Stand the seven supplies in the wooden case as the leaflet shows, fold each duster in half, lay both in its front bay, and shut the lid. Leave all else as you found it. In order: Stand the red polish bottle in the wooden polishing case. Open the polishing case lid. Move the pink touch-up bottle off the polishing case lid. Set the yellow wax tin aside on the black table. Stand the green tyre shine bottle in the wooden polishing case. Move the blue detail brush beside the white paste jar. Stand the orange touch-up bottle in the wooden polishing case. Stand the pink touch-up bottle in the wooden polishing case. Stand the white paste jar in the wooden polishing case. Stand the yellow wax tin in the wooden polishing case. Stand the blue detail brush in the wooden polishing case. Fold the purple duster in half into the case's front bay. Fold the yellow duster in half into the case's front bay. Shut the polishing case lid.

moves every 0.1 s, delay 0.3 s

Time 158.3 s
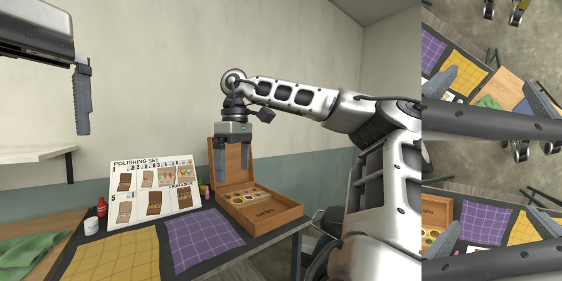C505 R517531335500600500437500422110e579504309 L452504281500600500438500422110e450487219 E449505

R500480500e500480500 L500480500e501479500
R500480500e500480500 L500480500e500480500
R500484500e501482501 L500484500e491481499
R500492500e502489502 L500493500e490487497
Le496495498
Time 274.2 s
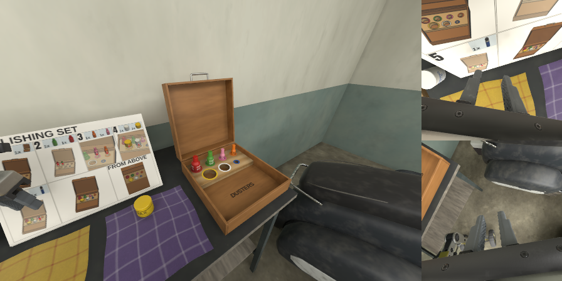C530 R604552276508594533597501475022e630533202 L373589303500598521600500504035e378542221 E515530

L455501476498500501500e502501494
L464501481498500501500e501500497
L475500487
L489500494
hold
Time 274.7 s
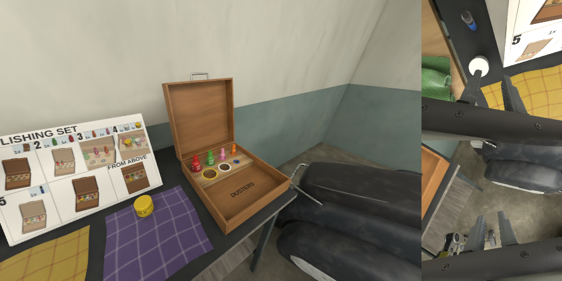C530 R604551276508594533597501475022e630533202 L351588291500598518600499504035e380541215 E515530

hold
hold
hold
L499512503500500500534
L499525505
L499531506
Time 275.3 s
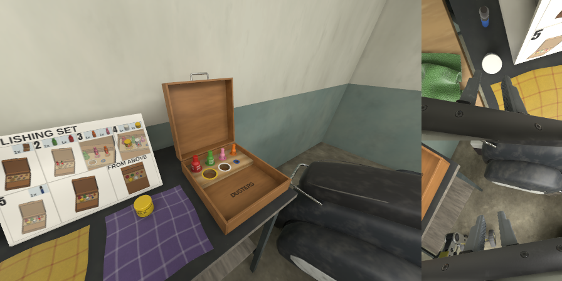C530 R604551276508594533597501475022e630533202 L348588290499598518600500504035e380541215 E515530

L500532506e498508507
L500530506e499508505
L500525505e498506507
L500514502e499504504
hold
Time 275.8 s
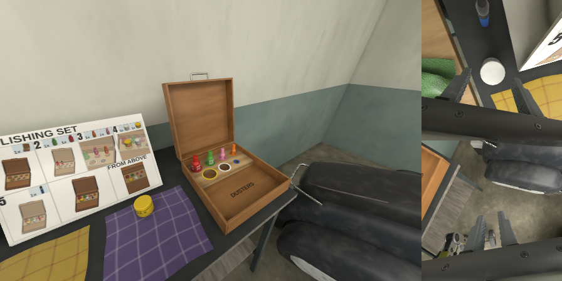C530 R604551276508594533597501475022e630533202 L348603292500598517600500504069e379544218 E515530

hold
hold
L500500500500500500460
L500500500500500500460
L500500500500500500460
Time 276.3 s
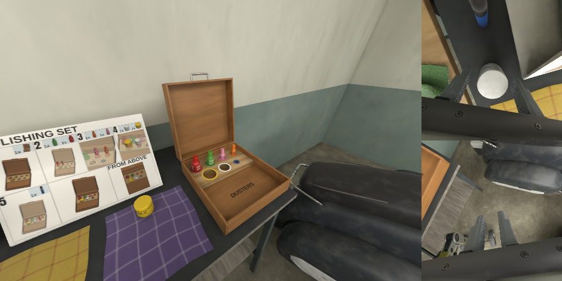C530 R604551276508594533597501475022e630533202 L348608293499598517600500504069e379545219 E515530

L500500500500499500460
L500497500500499500490
L500485500500500500490
L500471500500500500490
L501458500e499493501
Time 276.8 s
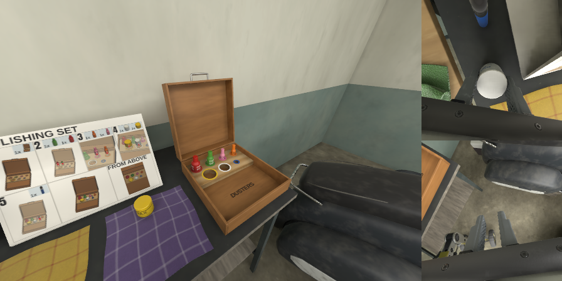C530 R604551276508594533597501475022e630533202 L348607293499598517600500505043e379545219 E515530

L502451501e499492501
L511452505e498491504
L522458510e497493508
L535474516e497494509
L544490520e497497510
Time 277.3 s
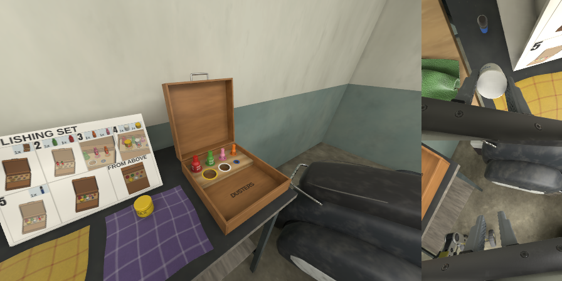C530 R604551276508594533597501475022e630533202 L350585294499598518600500505043e378541219 E515530

L548498522e497500512
L549500522e496499517
L549501522e496498520
L548501522e495497524
L548501522e497498527
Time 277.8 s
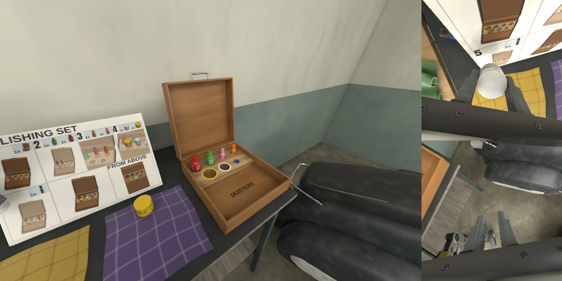C530 R604550276508594533597501475022e630533202 L373578305499598517600500505043e377539225 E515530

L549501522e497499533
L549500522
L548501522
L548501522
L549501522
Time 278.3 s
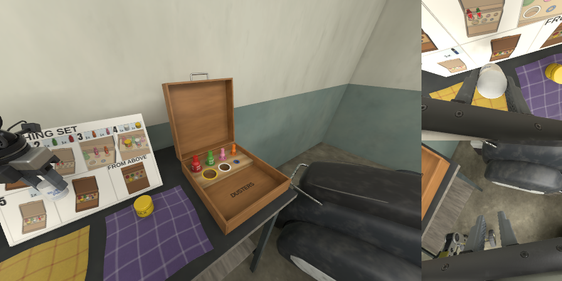C530 R604551276508594533597501475022e630533202 L403579318499598517600500505043e375538242 E515530

L549501522
L548501522
L548500522
L548500522
L549501521e527498544
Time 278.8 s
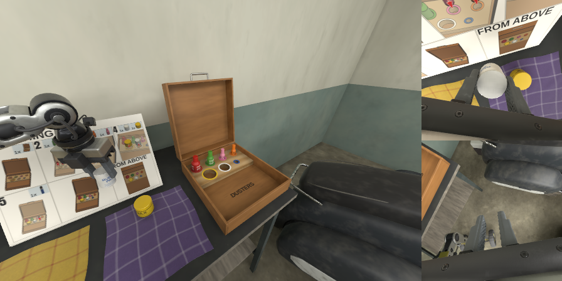C530 R604551276508594533597501475022e630533202 L427579329499599517600500505043e380537267 E515530

L549501521e530497543
L548500522e533497540
L548501522
L549500522
L549501522
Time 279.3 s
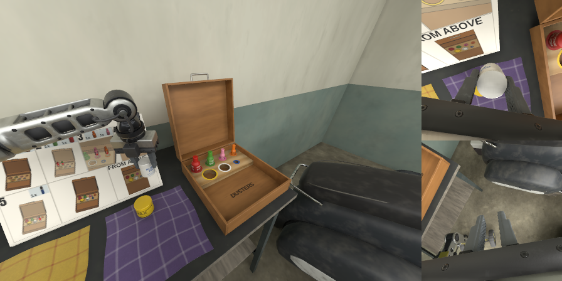C530 R604551276508594533597501475022e630533202 L454580341499599517600500505043e395536292 E515530

L548501522
L548501522
L548501522
L548501522
L548500522
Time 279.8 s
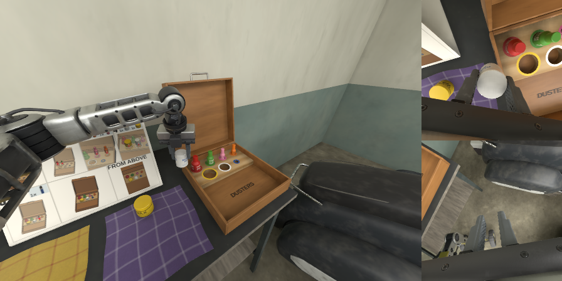C530 R604551276508594533597501475022e630533202 L481580353499599517600500505043e419536309 E515530

L548500522
L548503522
L545508521
L533520515
L519531510
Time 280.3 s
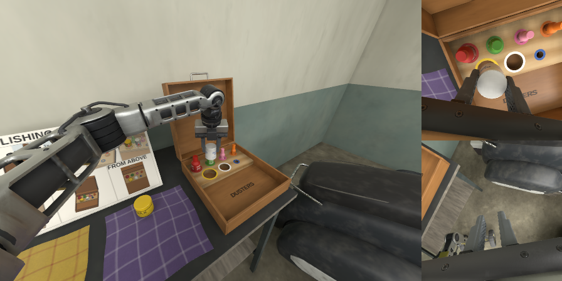C530 R604551276508594533597501475022e630533202 L508581365499599517600500505043e449535316 E515530

L507534505
L501529502
L499517501
hold
hold
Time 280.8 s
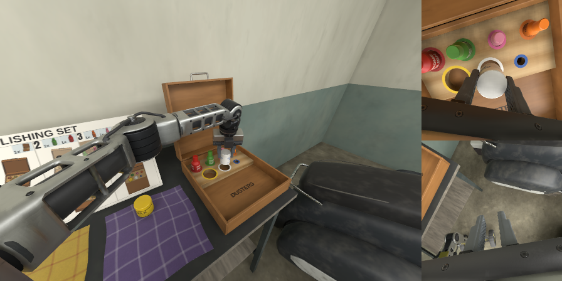C530 R604551276508594533597501475022e630533202 L518597370499598517600500505043e463542314 E515530

hold
L500501499
L500503499
L500507499
L500511500
L500513500
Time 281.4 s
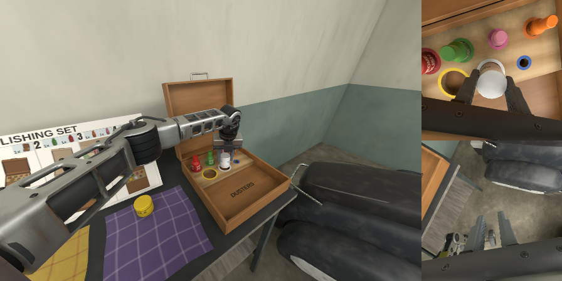C530 R604551276508594533597501475022e630533202 L518598370499598517600500505043e463543314 E515530

L500513500
L500510500
L500507500
hold
hold
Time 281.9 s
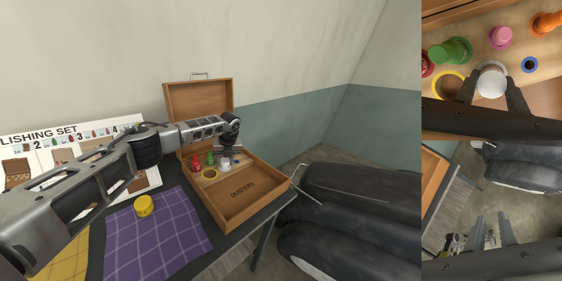C530 R604551276508594533597501475022e630533202 L518605370499598517600500505043e463546314 E515530

L500500500
hold
L500500500500500500511
hold
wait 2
L500498499
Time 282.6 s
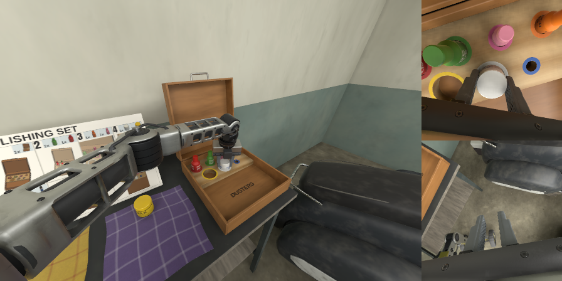C530 R604551276508594533597501475022e630533202 L518605370499598517600500505054e463546314 E515530

L500485497
L499470494
L492462488500499500500
L483463481501498500500
L470476474502496500500
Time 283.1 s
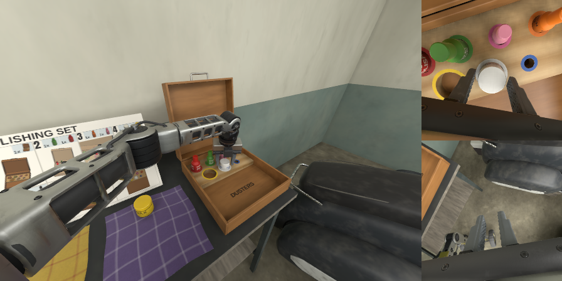C530 R604551276508594533597501475022e630533202 L518599368499598518600500505054e461543315 E515530

L459491469502494501500
L455500468502493501500
L454501468503493501500
L454501467503493501500e450497487
L454501467502493501500
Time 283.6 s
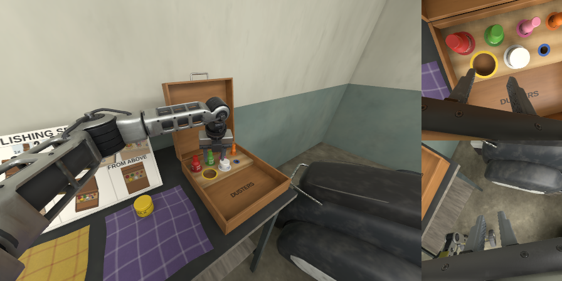C530 R604551276508594533597501475022e630533202 L501588354497598522599500513054e436538314 E515530

L455501467502494501500
L455501467502494501500
L454501468502493501500
L454501468502493501500
L455501467502493501500
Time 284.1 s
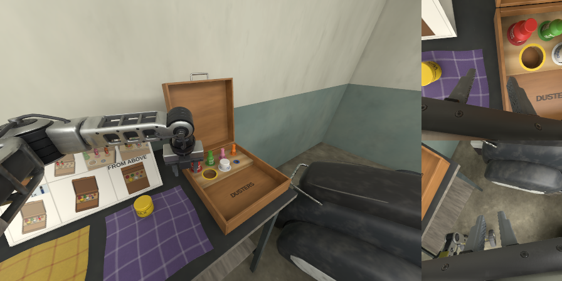C530 R604551276508594533597501475022e630533202 L476588336493596527597500525054e410538304 E515530

L456501468502493501500
L462501473502494501500
L471501479501496501500
L484500488500498501500
hold
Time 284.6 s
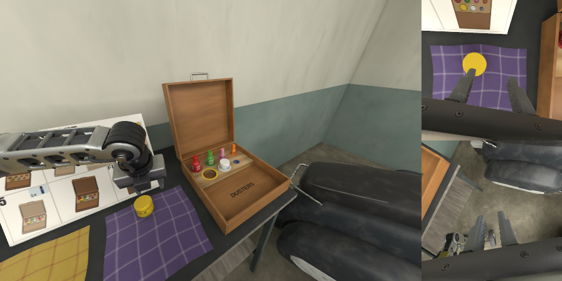C530 R604551276508594533597501475022e630533202 L453588319488594531593499537054e389539285 E515530

hold
hold
L499512504500500500524
L497525508
L496531509
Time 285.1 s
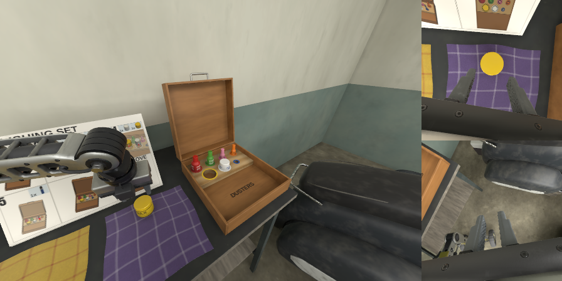C530 R604551276508594533597501475022e630533202 L449588316487594531592500538054e386538280 E515530

L496531510
L496529509
L497524508
L498513505
L499504501
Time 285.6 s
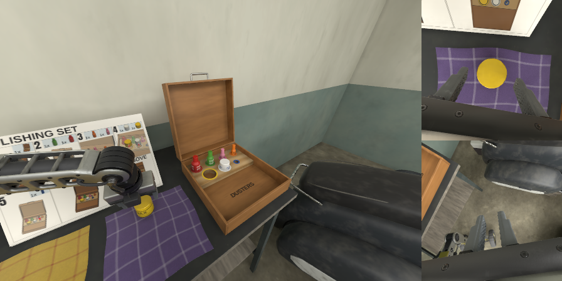C530 R604551276508594533597501475022e630533202 L446605322487594531592500539078e386542281 E515530

hold
hold
L501500500500500500460
L501500500500500500460
L500500500500500500460
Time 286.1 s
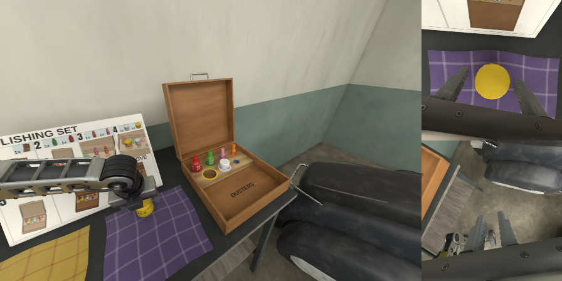C530 R604551276508594533597501475022e630533202 L446607322487594531592500538078e386543281 E515530

L500500500500500500490
L500497500500500500490
L500485500500500500490e499491500
L502472502e500489501
L514468510
L529473519500499500500
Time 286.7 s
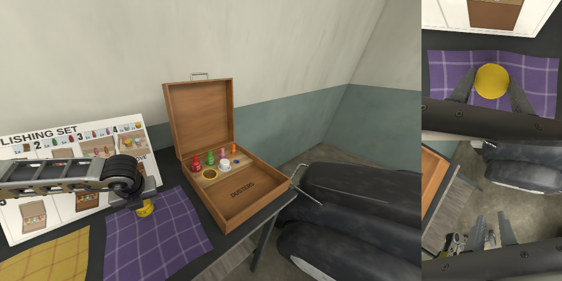C530 R604551276508594533597501475022e630533202 L446606322487594531592500538053e386542281 E515530

L539482527
L543489530500499500500
L544492530500499500500
L545493530501499500500
L545493530501499500500
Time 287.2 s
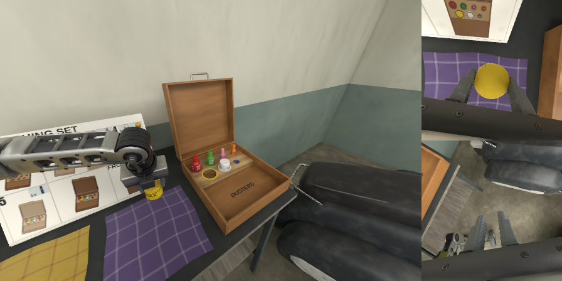C530 R604551276508594533597501475022e630533202 L462592333487594531592500540053e400540297 E515530

L545492530
L545492531501499499500e547494520
L544494530
L540502527501499500500
L533512523
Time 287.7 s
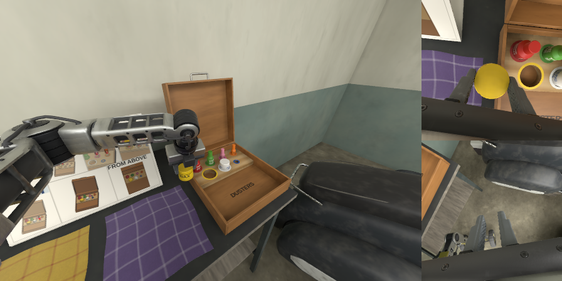C530 R604551276508594533597501475022e630533202 L485588348486594530591501541053e426538312 E515530

L519522514
L506526506
L500518501
L499506500
hold
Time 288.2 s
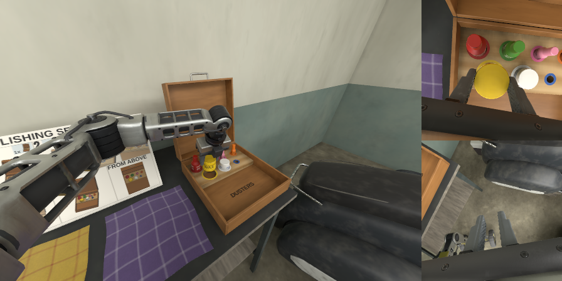C530 R604551276508594533597501475022e630533202 L501594359485594531590500543053e443542315 E515530

hold
L499502500
L499504499
L499507499
L499510500
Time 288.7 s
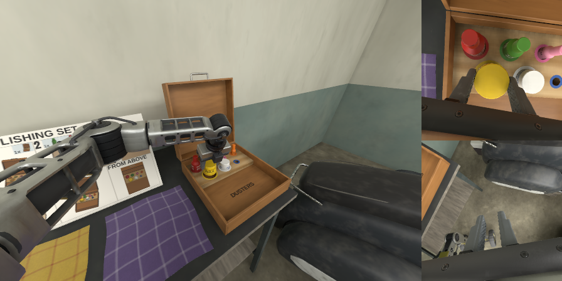C530 R604551276508594533597501475022e630533202 L501597359486594531590500543053e442543315 E515530

L500513500
L500514500
L500511500
L500507500
hold
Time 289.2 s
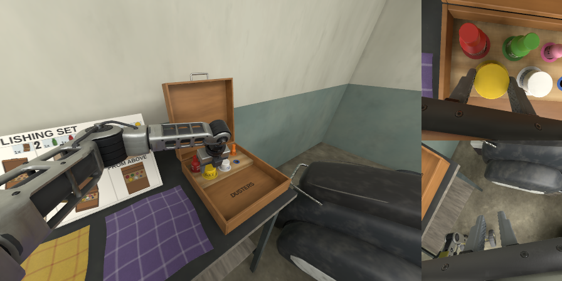C530 R604551276508594533597501475022e630533202 L501604359485594531591500543053e442545315 E515530

hold
hold
L500501500500500500511
hold
hold
hold
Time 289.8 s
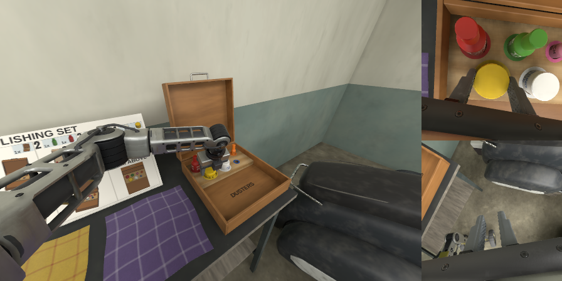C530 R604551276508594533597501475022e630533202 L501605359485594531590500543061e443546315 E515530

L501492498
L503479493
L505465489
L506455485
L497454483
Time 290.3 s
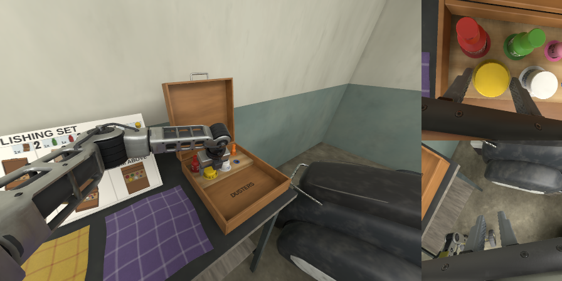C530 R604551276508594533597501475022e630533202 L502599357486594531591500543064e442545315 E515530

L481459483500501500500
L465472485500502499500
L454486487501502499500
L448494489501502500500e449497483
L446498490500502500500e449496478
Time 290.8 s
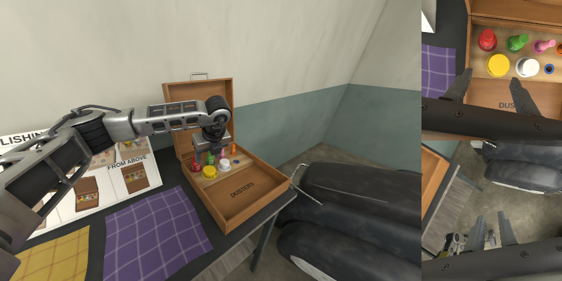C530 R604551276508594533597501475022e630533202 L495580349487594532591499541064e433535314 E515530

L446500488500502500500e449500473
L447501486
L449503484500502500500
L451507480500504500500
L453511477500504500500
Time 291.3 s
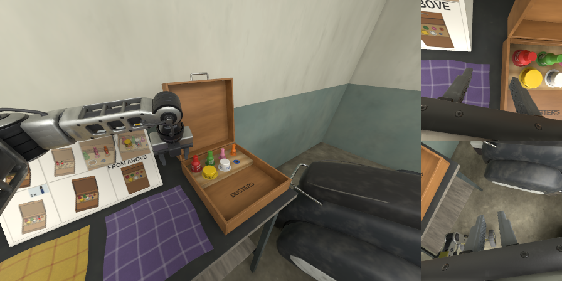C530 R604551276508594533597501475022e630533202 L466578343489593534593497538064e404535301 E515530

L454513475500504500500
L456514473500504500500
L457515472500504501500
L457516472500504501500
L457516471500505500500
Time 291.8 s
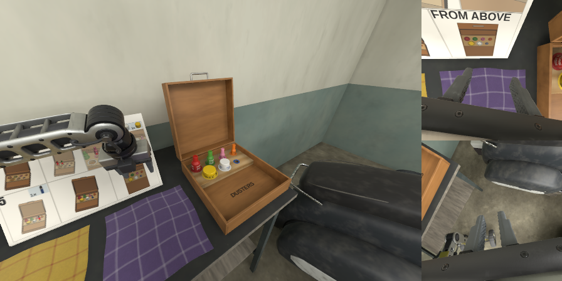C530 R604551276508594533597501475022e630533202 L440584330492593536595497530064e382538274 E515530

L457516471500505500500
L457515472500504500500e497497433
L457515472500504500500
L458516472501504500500
L457516471500504500500
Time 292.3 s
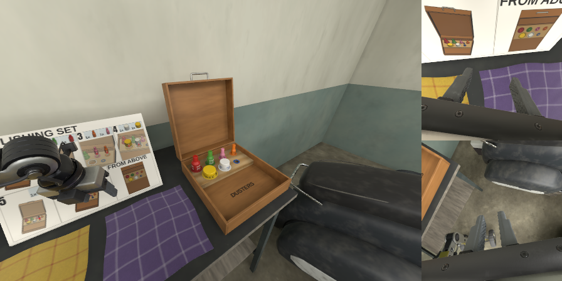C530 R604551276508594533597501475022e630533202 L414593313495593537598497521064e375536237 E515530

L457515471500504500500
L457515472500505501500e517496460
L457516472500505501500e516499467
L456515473500505500500e515501472
L454513475500505500500
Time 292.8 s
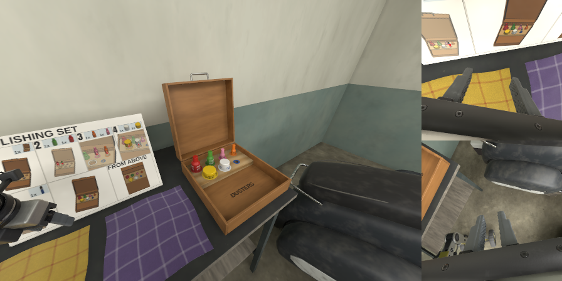C530 R604551276508594533597501475022e630533202 L393601298498593538599497514064e382532209 E515530

L453507483503505501500
L451499493507506501500
L451492505511507501500e501523498
L453485515514507501500e497529505
L455480522515507501500e494528512
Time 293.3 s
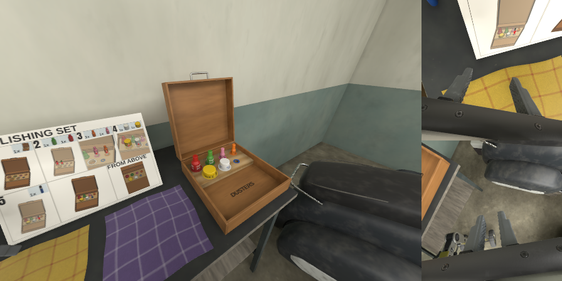C530 R604550276508594533597501475022e630533202 L367605288501590543600497504064e388535199 E515530

L456477525515507501500e490525521
L460479523514506501500
L468482519512505501500
L479488512508503501500
L491495505
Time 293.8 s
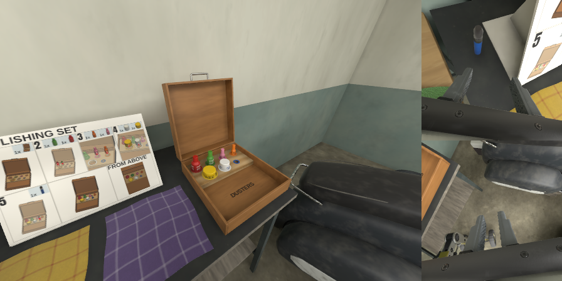C530 R604551276508594533597501475022e630533202 L343596299508575565599498490064e384549207 E515530

hold
hold
L501509509500500501476
L502518518
L503522523
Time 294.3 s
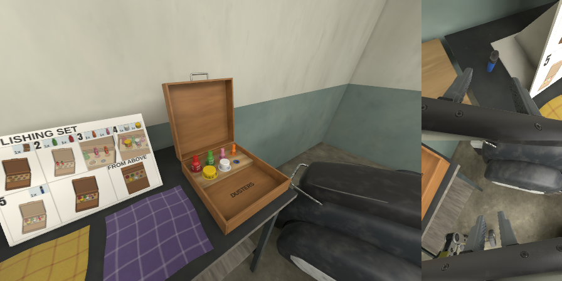C530 R604551276508594533597501475022e630533202 L337593302509571570599500487064e382552212 E515530

L503523523
L503521521
L502518518
L501510510
L500503503
